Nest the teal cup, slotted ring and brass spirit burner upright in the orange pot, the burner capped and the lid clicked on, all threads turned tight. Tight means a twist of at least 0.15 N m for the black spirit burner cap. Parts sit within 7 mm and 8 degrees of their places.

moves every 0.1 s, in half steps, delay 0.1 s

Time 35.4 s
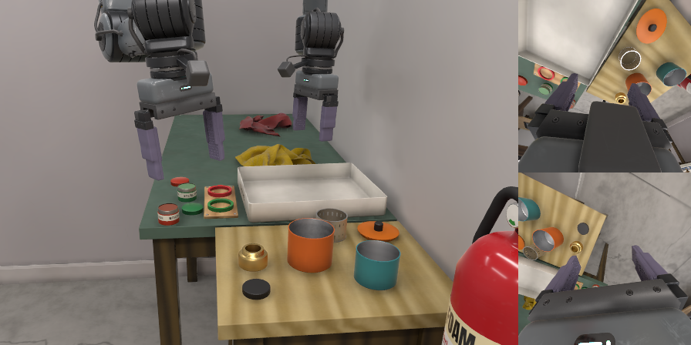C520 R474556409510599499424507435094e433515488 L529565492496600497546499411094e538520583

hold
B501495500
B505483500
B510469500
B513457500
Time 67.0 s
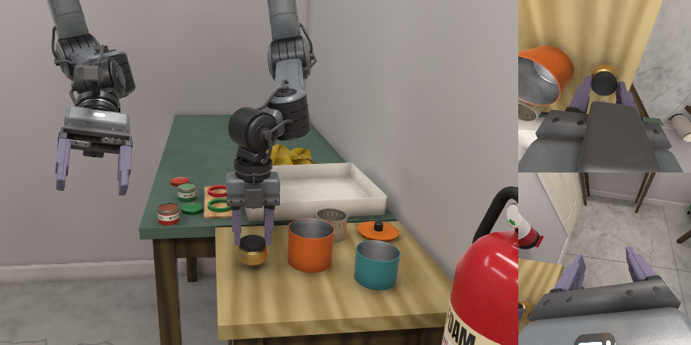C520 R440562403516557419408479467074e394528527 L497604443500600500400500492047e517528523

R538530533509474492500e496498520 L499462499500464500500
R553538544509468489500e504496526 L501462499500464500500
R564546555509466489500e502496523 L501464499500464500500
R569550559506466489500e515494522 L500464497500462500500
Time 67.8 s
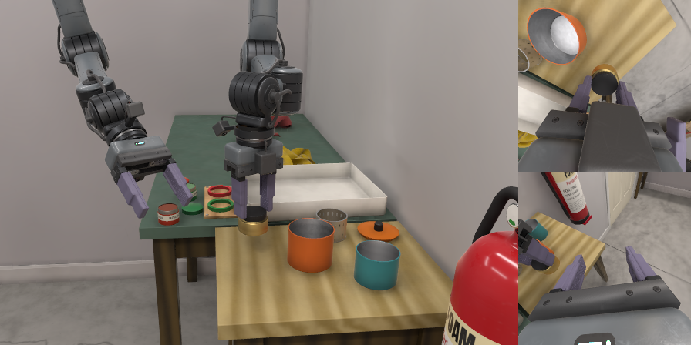C520 R465579423556558441430496429074e394527534 L498588442500600501419500441047e500530528

R574546557495466480500 L501490499500470500500
R574544555492468480500 L499500496500476500500
R577544552492470480500 L499502499500486500500
R580538546491472478500
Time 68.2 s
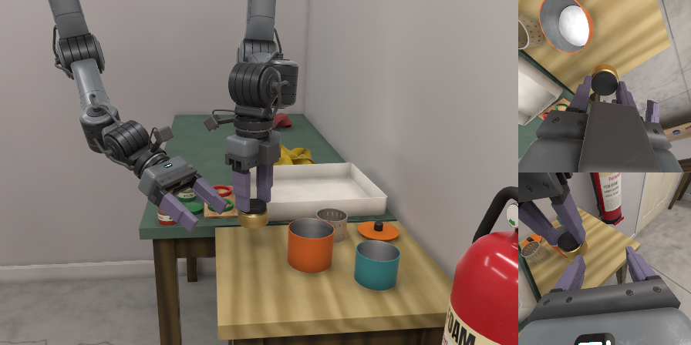C520 R481589436577547456450501413074e394528528 L497585442500600500436500424047e499530529

R574518522490472477500
R562502500490474477500
R543494491490478480500
R527494497492484483500
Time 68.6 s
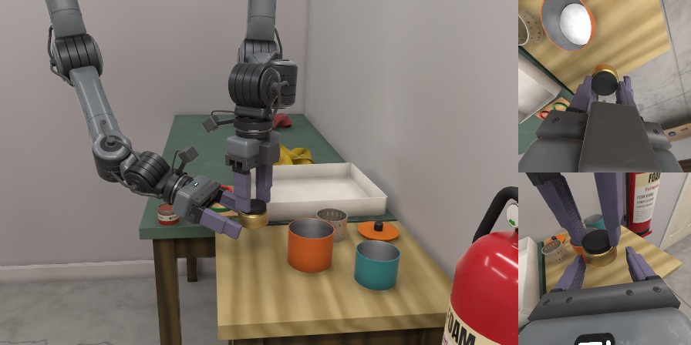C520 R497594441591529471469502405074e399527510 L497585442500600500437500422047e499530529

R510498499496492490500
hold
L500500500
hold
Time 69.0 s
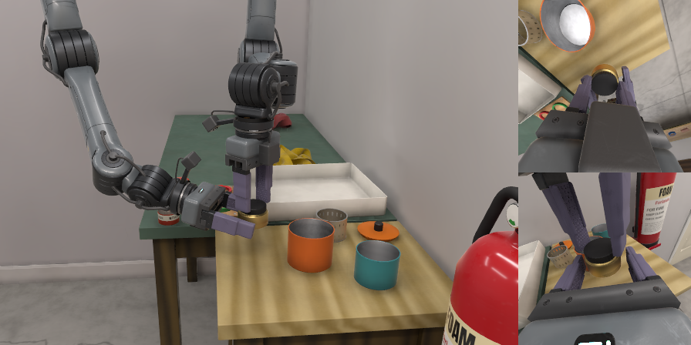C520 R500593441595520477476500403074e401525498 L497585442500600500437500422047e499530529

hold
hold
R500500500500500500479
R501500501
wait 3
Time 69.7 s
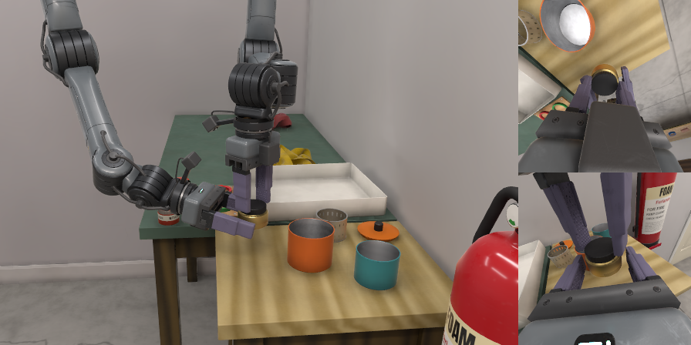C520 R500593441595521477476500403067e401525498 L497585442500600500437500422047e499530529

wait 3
R500500500500500500497
hold
hold
L500500500500516500500
L500500500500536500500
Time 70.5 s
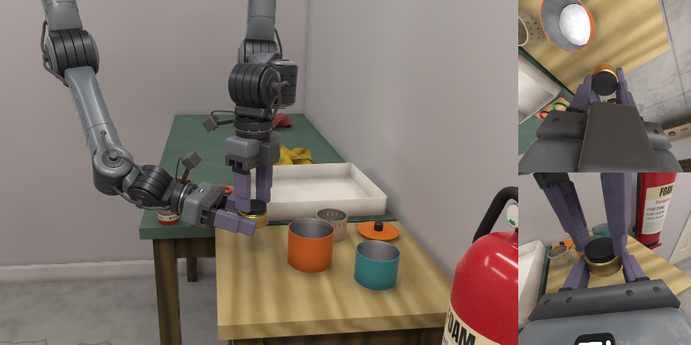C520 R500593441595521477476500403055e401525498 L497585442500600500436500423047e499530529

L500500500500566500500
L500500500500588500500
L500500500500574500500
L500500500501548499500
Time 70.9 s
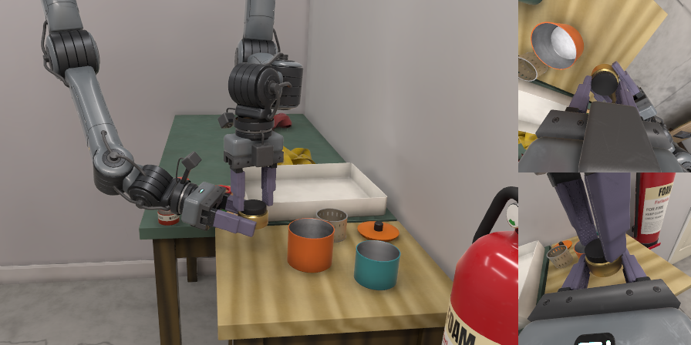C520 R500593441595521476475500403056e401525498 L497585442500600500407500463047e498529527

L500498500500524500500
L500498500500510500500
hold
hold
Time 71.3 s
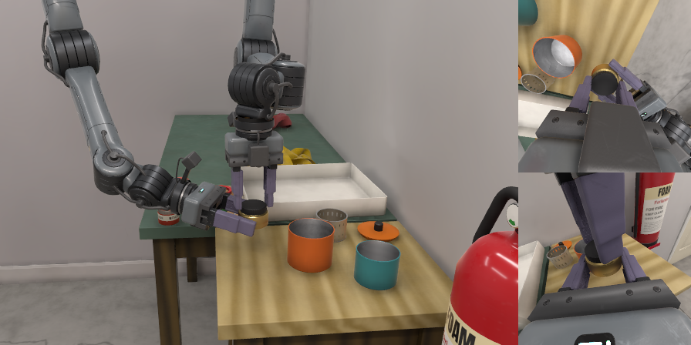C520 R500593441595521476475500403056e401525499 L497585442500600500403500477047e497529526

R500500500499496501518
hold
hold
R500500500500498500500
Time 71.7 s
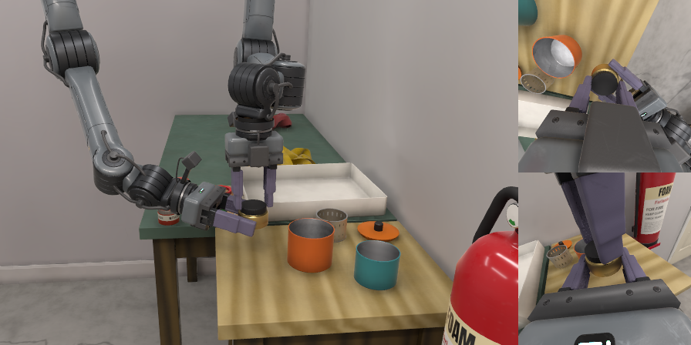C520 R500593441595521476475500403056e401525499 L497585442500600500403500477047e497529526

hold
hold
hold
hold
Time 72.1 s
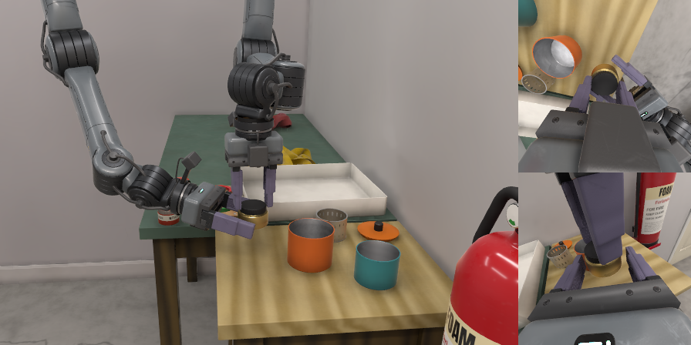C520 R500593441595521476476500403074e401525498 L497585442500600500402500479047e497529526

R490500504 L500500500500498500500
R471496507
R450496513 L500500500
R434494517e445518547
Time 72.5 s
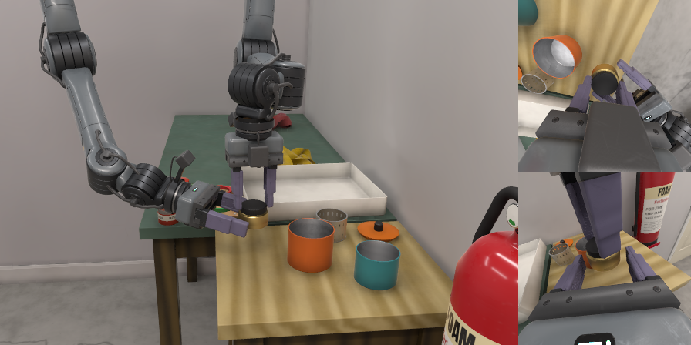C520 R496593442595521477476500403074e399526501 L497586442500600500402500478047e497529526

R444494516e452514536 Le497500494
R474496507
R497498500
hold
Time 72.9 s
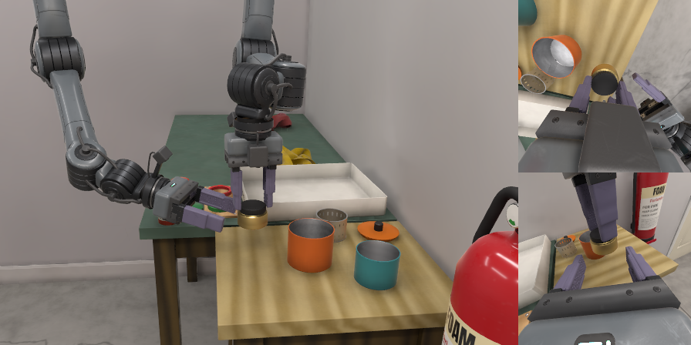C520 R487592445595521477476500403074e390529509 L497585442500600500402500478047e497529525

hold
hold
R500498500 L500498500
R487494501503502506500 L500494500
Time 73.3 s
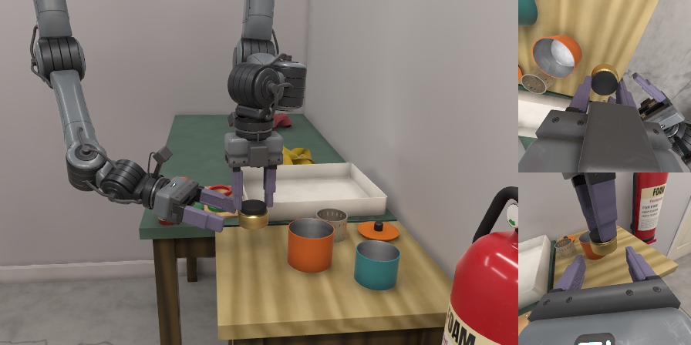C520 R487592444595521477476500403074e390529508 L497585442500600500402500478047e497529525

R469490501505504512500 L503488500
R449484503505506517500e481506568 L519478497500496500500
R433474504506508522500e492502583 L543472491500490500500
R420466505508508520500e489496583 L569478486500486500500
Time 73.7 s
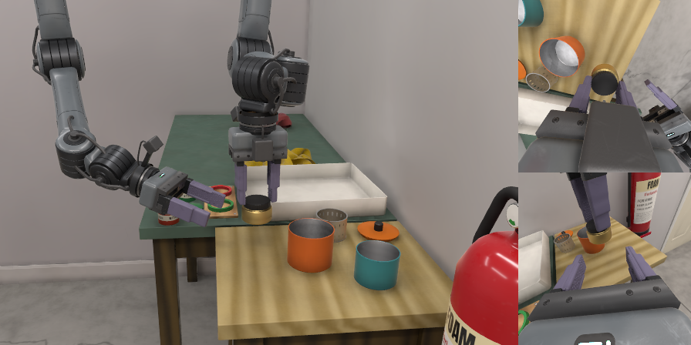C520 R478589445591531474473500404074e386530518 L500582441500600500403500476047e494529525

R412466504508508520500e478494571 L587490483500484500500
R419468503506510522500e490492560 L594500482499484499500
R435472503505510520500e503490551 L596506481499484499500
R456482502503508516500e514492536 L597510482501484499500
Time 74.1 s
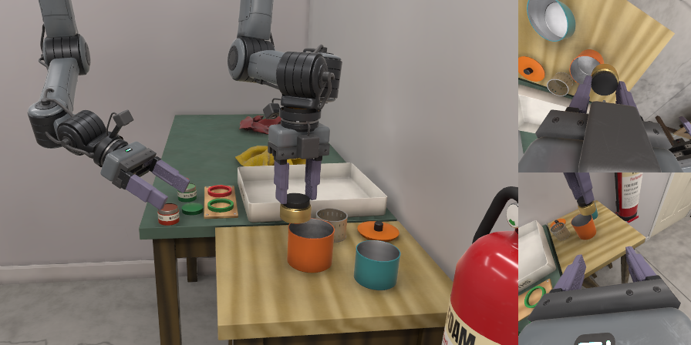C520 R460581446583547470466501406074e384528534 L519581437500600500407500464047e496528519

R469488499504506513500e523494525 L593514480500484500500
R484494501504504507500e518496514 L593518480499482499500
L593520483499482499500
L580520487500484500500
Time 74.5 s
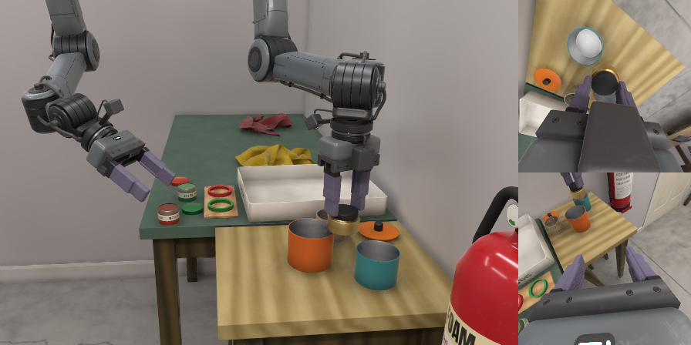C520 R454579446578555468462500407074e387527541 L540585433500600500412500452047e507528512

R501500499 L563520489500484500500
L543518491499486499500
L526516496499490499500
L510510499500494500500
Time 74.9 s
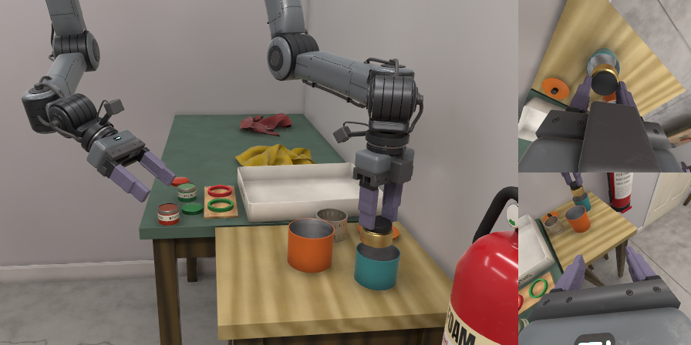C520 R454579446578554469462500407074e387527540 L553589431500600500418500443047e518525509

hold
hold
hold
L500506500
L501516499
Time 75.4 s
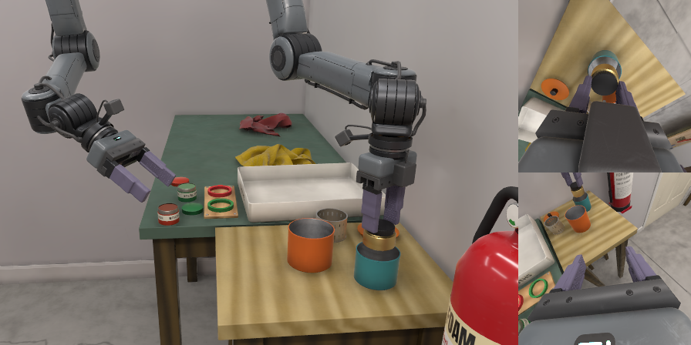C520 R454579446578554469462500407074e387527540 L554590431500600500419500441047e520525509

L501526499
L500534500
L500534500
L500530500
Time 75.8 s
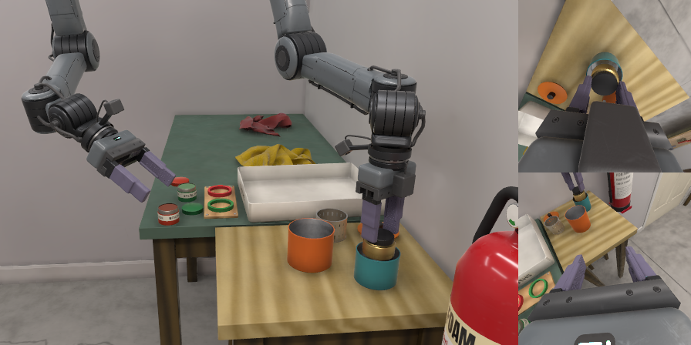C520 R454579446578554469462500407074e387527540 L554595431500600500419500441047e523525510

L500520500
L500510500
hold
L500500500
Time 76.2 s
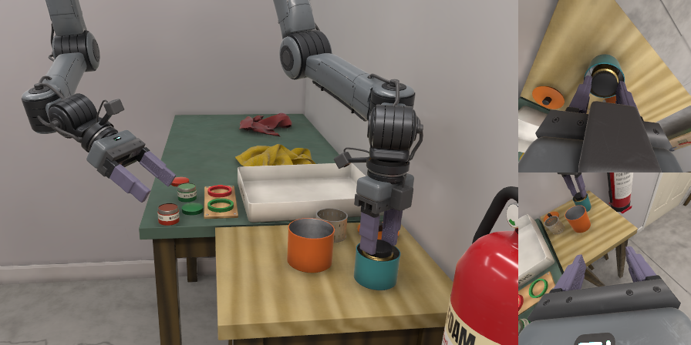C520 R454579446578554469462500407074e387527540 L554600431500600500419500441047e525524510

hold
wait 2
L500506500
L500514500
L501520499
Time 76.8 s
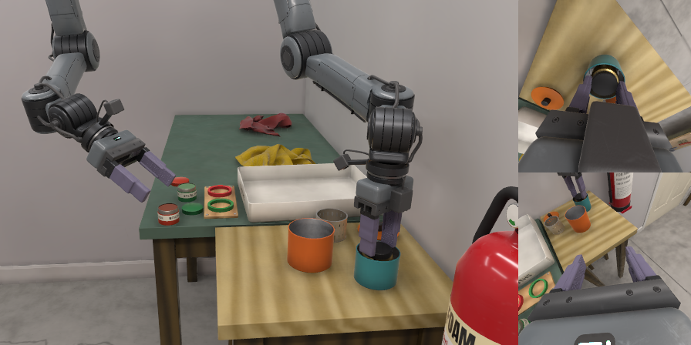C520 R454579446578554469462500407074e387527540 L554602431500600500419500441047e525524510

L501524499
L500518500
L500510500
hold
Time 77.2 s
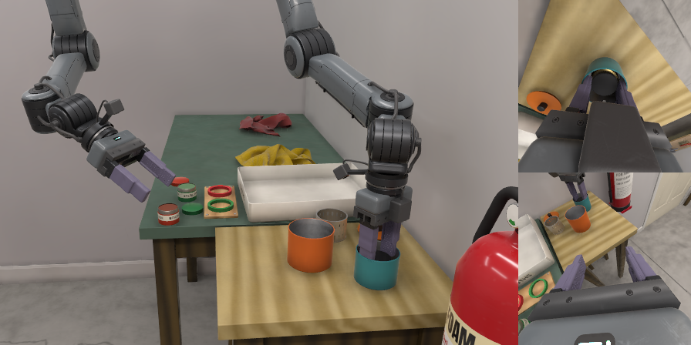C520 R454579446578554469462500407074e387527540 L554606431500600500419500441047e527523510

hold
hold
hold
L500500500500500500510
L500500500500500500505
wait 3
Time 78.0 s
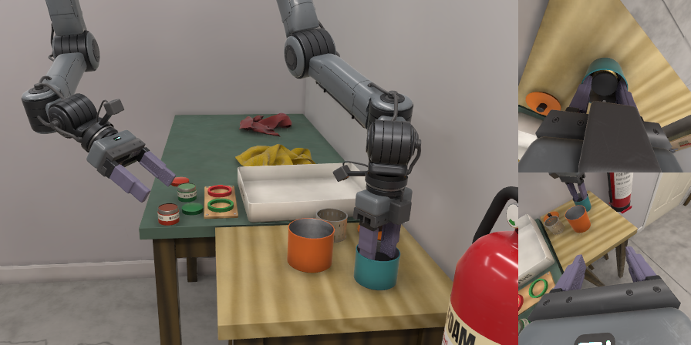C520 R454579446578554469462500407074e387527540 L554606431500600500419500441047e527523509

hold
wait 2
L500484500
L497466500
L493454501
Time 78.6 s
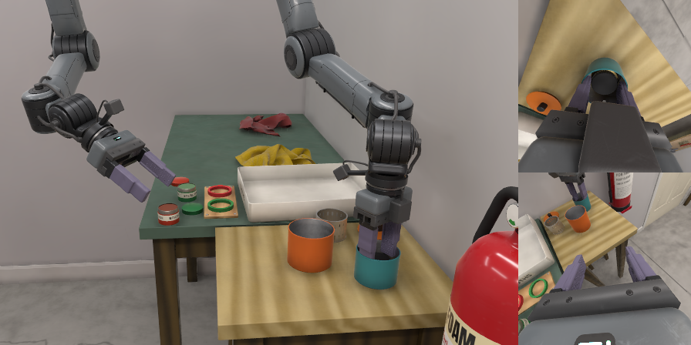C520 R454579446578554469462500407074e387527540 L554605431500600500419500441049e527524510

L490446504
L483438510
L472436514
L461442519
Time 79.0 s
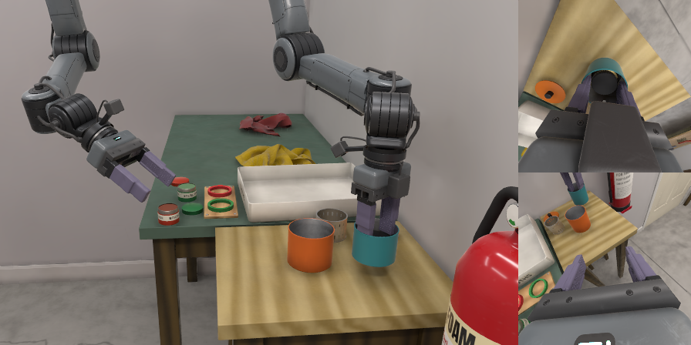C520 R455579446578554469462500407074e387527540 L551593432500600500419500441049e520526512

L454452523
L446466530
L440476533e441506524
L438490532e450504529
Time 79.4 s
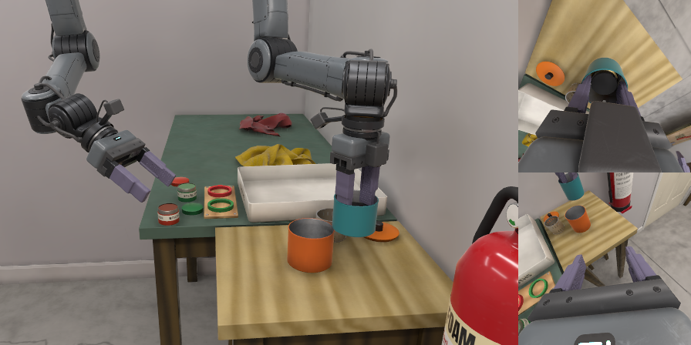C520 R454579446578554469462500407074e387527540 L541583437500600500419500441049e506528515

L442500528e463504534
L451508526
L464512519
L475514512
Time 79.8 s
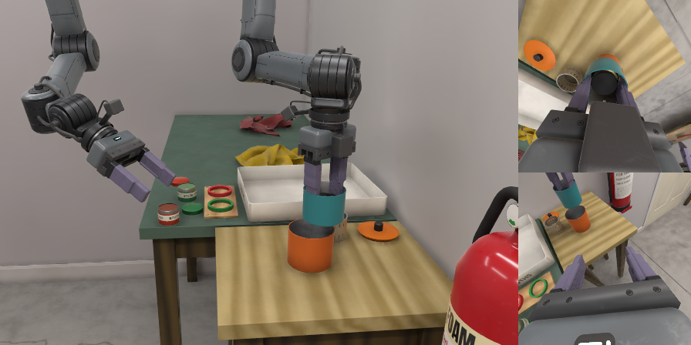C520 R454579446578554469462500407074e387527540 L529582444500600500419500441049e497529523

L487514506
L494508503
hold
L500500500
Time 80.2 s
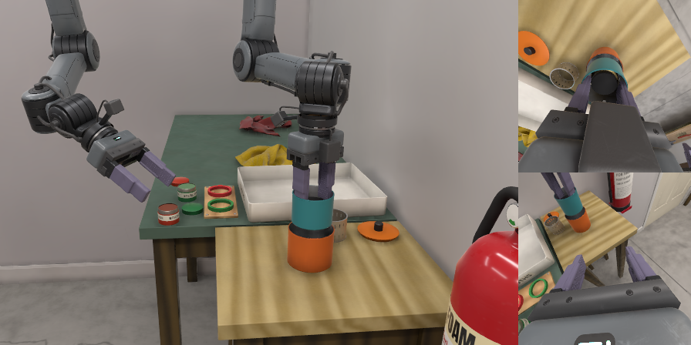C520 R454579446578554469462500407074e387527540 L525585446500600500419500441049e498529526

hold
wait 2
L501504499
L501512499
L501524501
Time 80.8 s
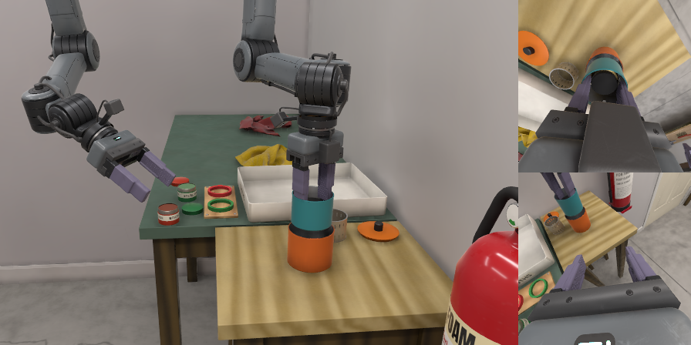C520 R454579446578554469462500407074e387527540 L525586446500600500419500441049e499530526

L500534500
L500540500
L500544497
L500548500
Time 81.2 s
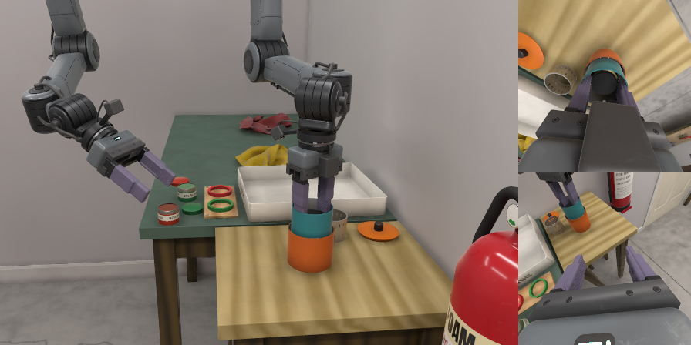C520 R454579446578554469462500407074e387527540 L525593446500600500419500441049e505530528

L500546500
L500538500
L500528500
L500518500
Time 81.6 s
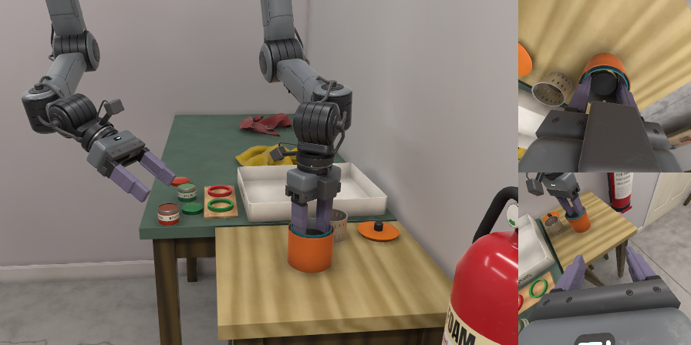C520 R454579446578554469462500407074e387527540 L525603446500600500419500441049e514529529

L500510500
hold
L500500500
hold
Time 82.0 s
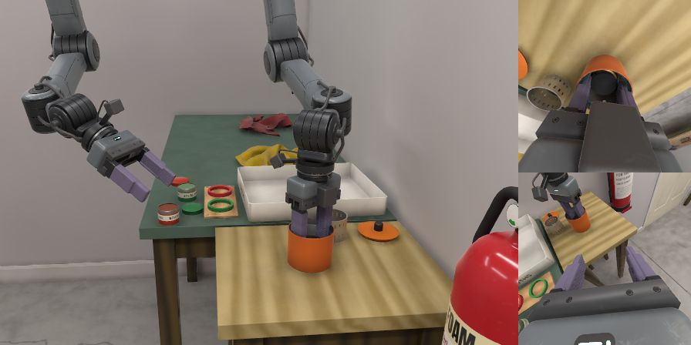C520 R454579446578554469462500407074e387527540 L525606446500600500419500441049e516529529

hold
L500500500500500500490
L500500500500500500490
L500500500500500500490
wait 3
L500500500500500500503
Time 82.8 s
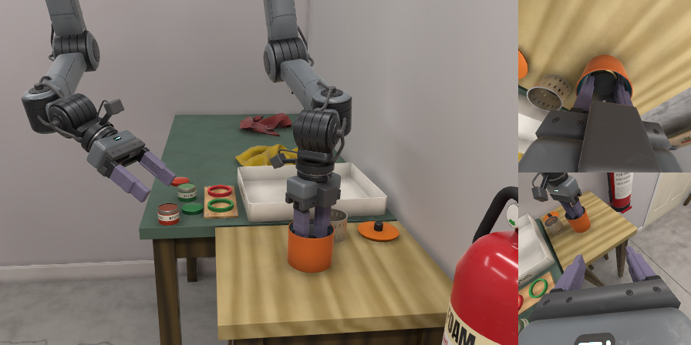C520 R454579446578554469462500407074e387527540 L525606446500600500419500441039e516529529

hold
hold
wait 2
L500484500500500500482
L500464500
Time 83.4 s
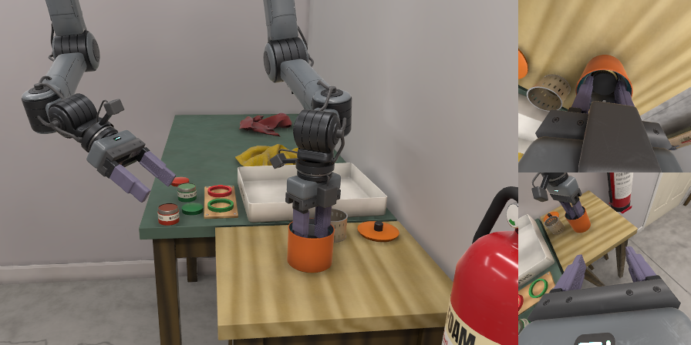C520 R454579446578554469462500407074e387527540 L525606446500600500419500441042e516529529

L500446503
L506436513
L522452545
L538476574
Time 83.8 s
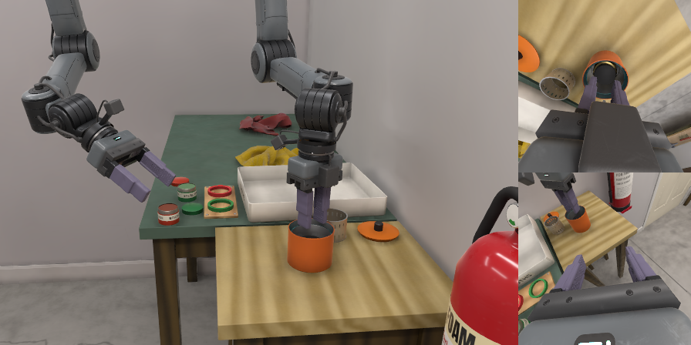C520 R454579446578554469462500407074e387527540 L526595447500600500419500441024e507530530

L544502587
L543522583e499496550
L538532571
L533532557
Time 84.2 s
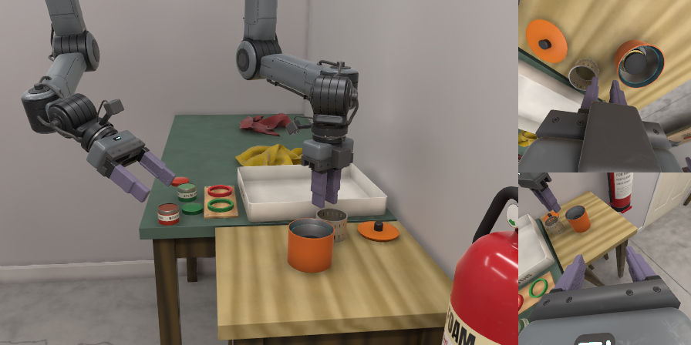C520 R454579446578554469462500407074e387527540 L534594464500600500419500441024e500529540

L519530536
L510524520
L504514507
L501504501
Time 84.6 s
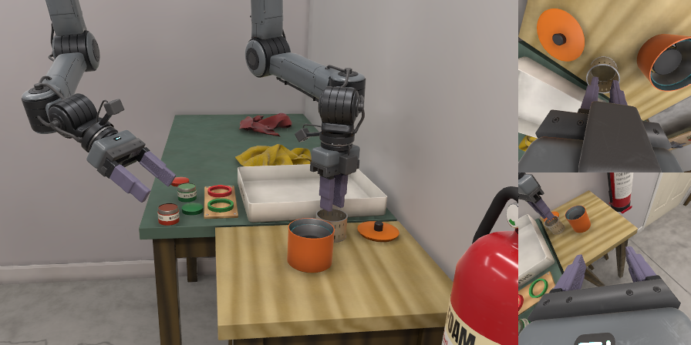C520 R454579446578554469462500407074e387527540 L539600473500600500419500441024e506528548

hold
hold
L499506501
L499512501
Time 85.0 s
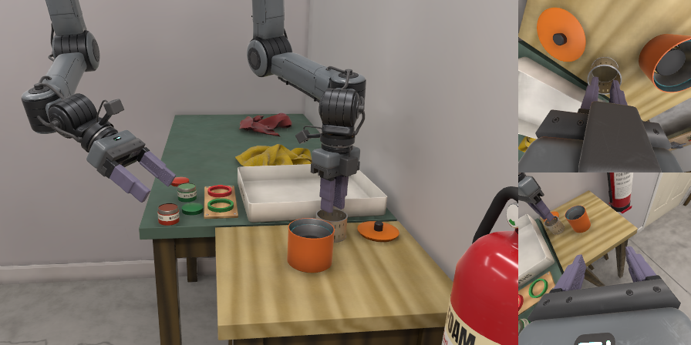C520 R454579446578554469462500407074e387527540 L540601473500600500419500441024e506528548

L500520500
L501524499
L500520500
L500512500
